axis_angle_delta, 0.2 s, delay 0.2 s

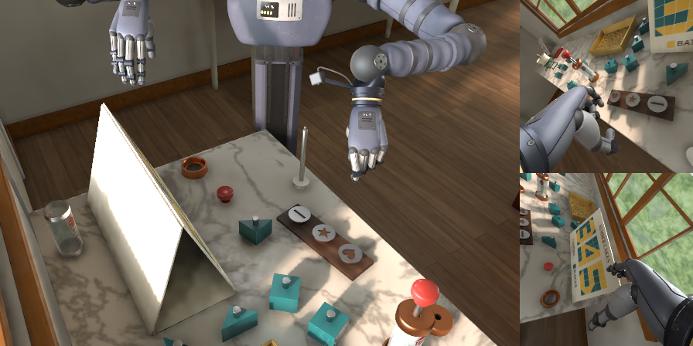R 460 -280 304, 0 0 -100, 100 0 0, 96, tips 15 -12 123, 21 106 124, 4 106 125, -13 107 122, -28 104 102. L 601 174 149, -1 0 -100, -100 0 1, 30, tips 16 -15 108, 16 -78 109, 6 -43 74, -10 -40 66, -22 -39 59. Base. Camera 1362 23 787, -76 -5 -65, -6 100 0

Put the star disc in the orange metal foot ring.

right position: 0.0 0.0 0.0; thumb: 0.0 0.0 0.0; index: 0.0 0.0 0.0; ring: 0.0 0.0 0.0; little: 0.0 0.0 0.0
left position: 5.5 -4.1 -6.4; rotation: 0.14 -0.71 0.69 0.7; gripper: 3.1; thumb: 0.0 0.0 -0.1; index: 0.0 -0.1 0.0; middle: 0.0 0.1 0.0; ring: 0.0 0.0 0.0; little: 0.0 0.0 0.0
base: 0.0 0.0 0.0
